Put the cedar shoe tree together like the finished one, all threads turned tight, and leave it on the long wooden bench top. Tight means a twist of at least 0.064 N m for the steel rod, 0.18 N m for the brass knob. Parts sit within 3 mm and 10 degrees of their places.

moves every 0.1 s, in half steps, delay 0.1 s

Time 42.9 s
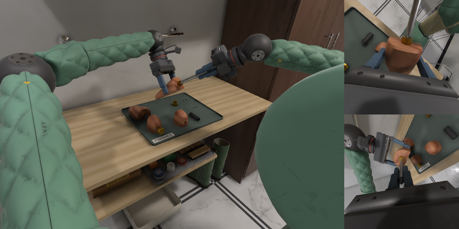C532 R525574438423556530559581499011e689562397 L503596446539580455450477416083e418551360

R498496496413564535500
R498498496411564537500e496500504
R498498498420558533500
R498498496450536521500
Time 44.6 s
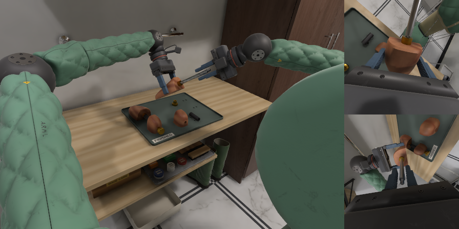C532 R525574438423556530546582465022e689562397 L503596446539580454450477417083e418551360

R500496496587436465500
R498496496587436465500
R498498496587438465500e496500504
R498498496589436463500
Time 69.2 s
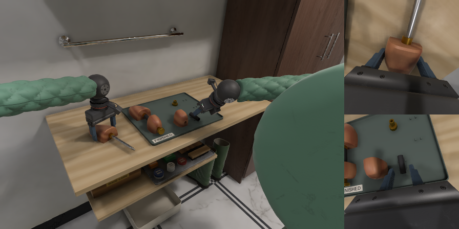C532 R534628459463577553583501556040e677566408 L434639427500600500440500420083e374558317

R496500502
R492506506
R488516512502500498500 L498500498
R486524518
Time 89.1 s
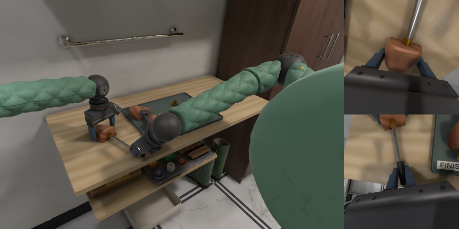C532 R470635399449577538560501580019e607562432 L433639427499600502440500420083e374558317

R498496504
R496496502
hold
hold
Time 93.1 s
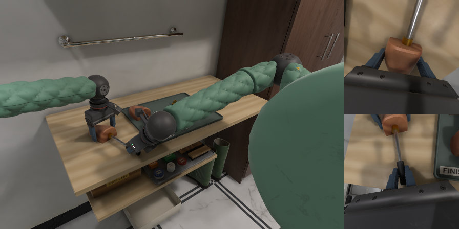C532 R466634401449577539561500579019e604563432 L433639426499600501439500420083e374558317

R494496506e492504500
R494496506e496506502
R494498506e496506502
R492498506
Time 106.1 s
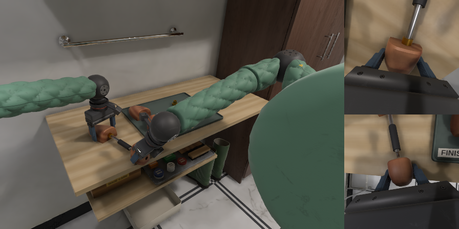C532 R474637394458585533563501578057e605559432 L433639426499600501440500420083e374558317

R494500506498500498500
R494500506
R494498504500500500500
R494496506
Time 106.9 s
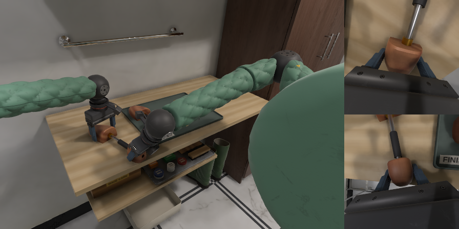C532 R470637397459585532563501578057e603560432 L433639426500600501440500420083e374558317

R494496506
R492496506
R492496506
R494496506
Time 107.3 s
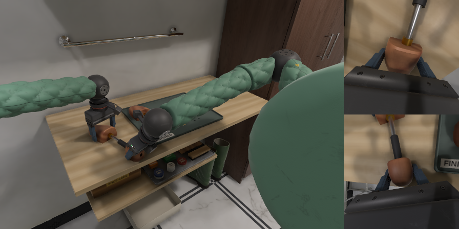C532 R468637399459585532563501578057e602559432 L433639426499600501440500420083e374558317

R494496506
R494498506
R494498506
R494496506
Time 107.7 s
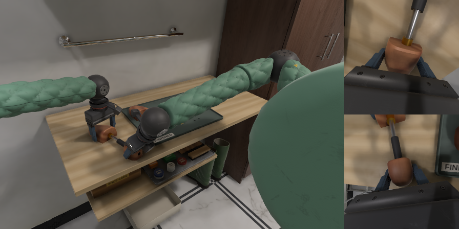C532 R467637400459585532563501578057e601560432 L433639426499600501440500420083e374558317

R494496508
R494496508
R494498506
R494498506
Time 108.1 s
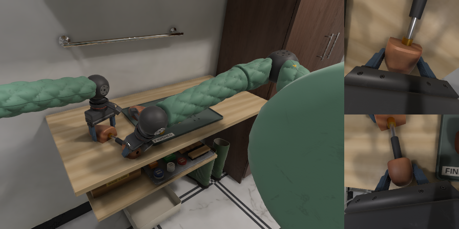C532 R465637402459585532563501578057e600560432 L433639427499600501440500420083e374558317

R494496506
R492496506
R492496506e488502500
R494498506
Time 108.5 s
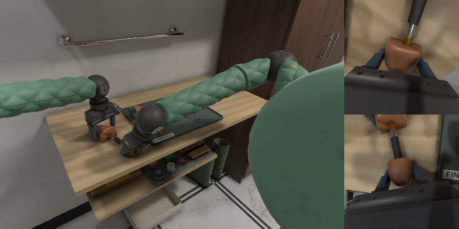C532 R463637403459585532563501578057e599560432 L433639427499600501440500420083e374558317

R494496506
R494496506
R494496506
R494498506
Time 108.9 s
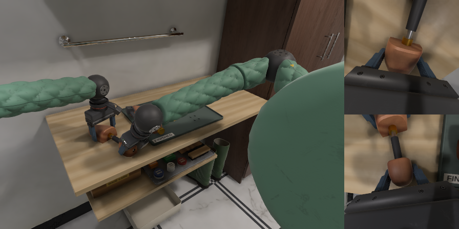C532 R461637405459585532563501578057e597560432 L433639427499600501440500420083e374558317

R494498506
R492496506
R492496506
R494496506
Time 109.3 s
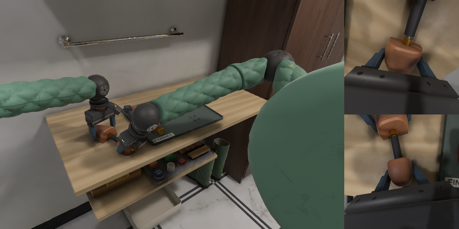C532 R459637406459585532563501578057e596560432 L433639427499600501440500420083e374558317

R494498506
R494498506
R502496498
R504496498
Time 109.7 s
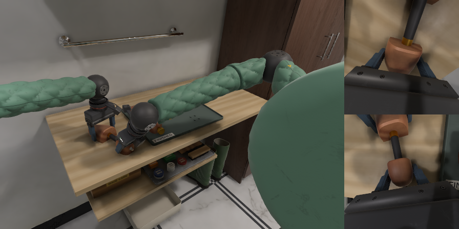C532 R458637407459586532563501578057e595560432 L433639427499600501440500420083e374558317

hold
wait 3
R502498500500500500518
hold
hold
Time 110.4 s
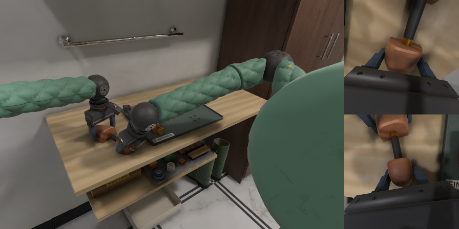C532 R458637407459585532563501578057e595561432 L433639427499600501440500420083e374558317

hold
hold
R506490496
R512478490
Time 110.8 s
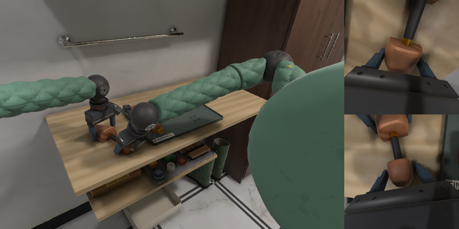C532 R458637407459585532563501578075e595561432 L433639426499600501439500420083e374558317

R520454484
R528432476500500500468e526470494
R534420485502496498500e536456491
R538420501502490494500e540454487
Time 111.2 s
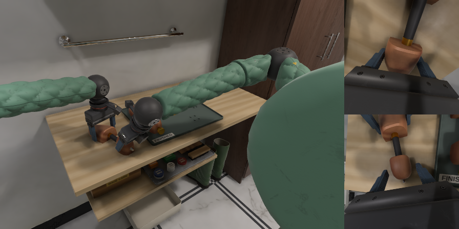C532 R462630404459585532563501578075e599556431 L433639427499600501440500420083e374558317

R541436535504480486500
R543458565506468478500 L504498498
R547482591508458474500 L508498494
R550492607508450472500 L514498488
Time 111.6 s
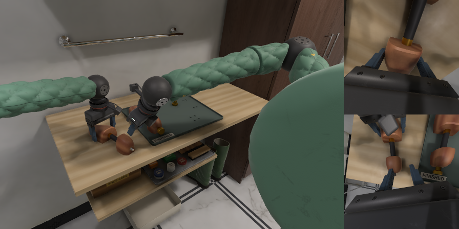C532 R470617410462588530551493586043e609548428 L433639426499600501440500420083e374558317

R554498613506448470500 L524498482
R554500613506446470500e534512499 L530500476
R554500613506444470500 L534500471
R552498611504444472500 L534500469
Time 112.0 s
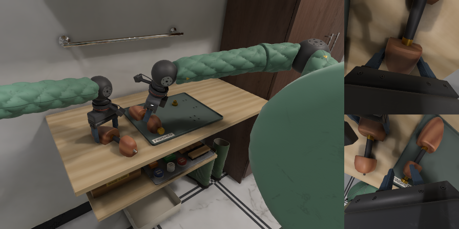C532 R480617433472593522515481597043e620549428 L437639424499600501440500420083e374558316

R554498615502444474500 L536500469
R554500615500444476500 L536500471e506500510
R554498613500442476500 L534500473
R552496611498440476500 L528500476
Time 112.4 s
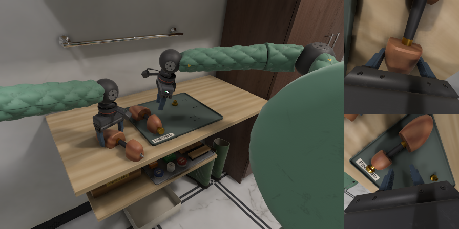C532 R490617457482597514473481594043e625552428 L444639418499600501440500420083e374557316

R552498613496440478500 L520500480
R552498611494442480500e464520511 L512500486
R548504603494446482500e460520511 L508500492
R543512589494452486500e456526513
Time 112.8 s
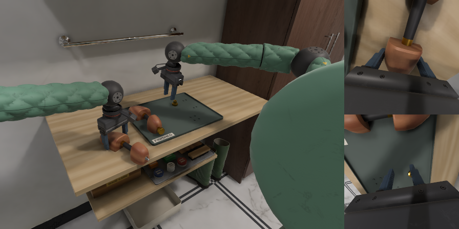C532 R501617480493600506435491575043e623556429 L449639414499600501440501420083e374556315

R531524562496466490500e462528511
R519532540498478494500
R508530518500490496500
R504524506
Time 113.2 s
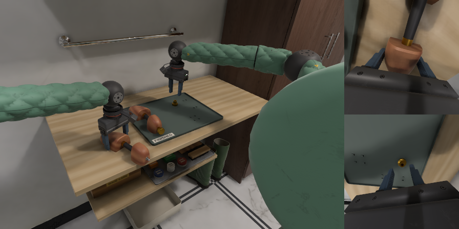C532 R507622495500600501417499556043e618559430 L449639414499600501439501420083e374556315

R500512498
hold
hold
hold
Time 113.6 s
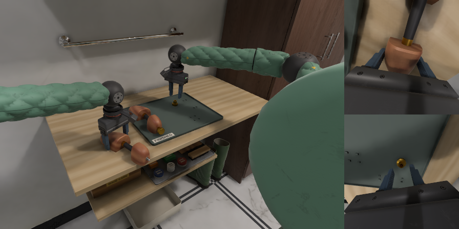C532 R508626496501600501416500555043e617561431 L449639414499600501439501420083e374556315

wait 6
R500502496
R500508496
R500518496
R500526498500498500500
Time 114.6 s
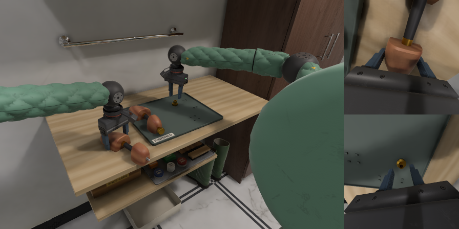C532 R508627495501600501416500555043e617561431 L449639414499600501440501420083e374556316

R500530498
R502528498
R502518496 L498498498
R500510498
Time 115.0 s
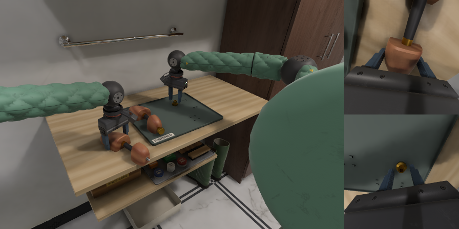C532 R508633495501600501416500554043e617564431 L449639414500600501440501420083e374556315

R500502498
hold
hold
R500496498500500500469 L500500498500500500522
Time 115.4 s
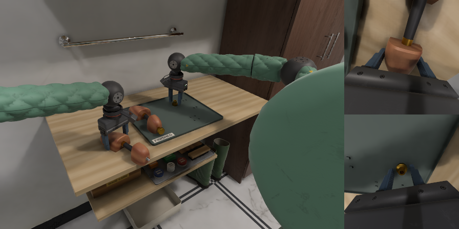C532 R508635495501600501416500554043e618565432 L449639414500600501440500420083e374556315

hold
hold
hold
hold
hold
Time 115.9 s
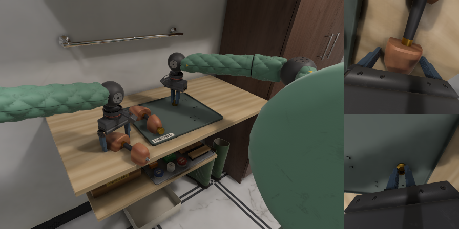C532 R508635495501600501416500554017e617565432 L449639414499600501440500420105e374557315

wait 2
R500486498 L500492498
R500474498 L500484498
R500452498 L500464498
R502436494498500502500 L502446498e508480504
R500422484492500506500 L504424500502500500500e508470500
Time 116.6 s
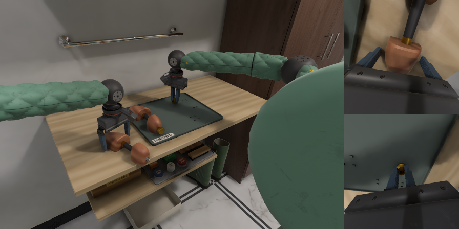C532 R508630495501600501416500554017e618563431 L449637414499600501440500420105e374556315

R500420474484500512500 L508412500504500498460e506472496
R499424456472498522500 L520408504514502490460e498484488
R499436442462496529500 L534418509522504482460e492494482
R499442432453496535500 L552426517534504475472
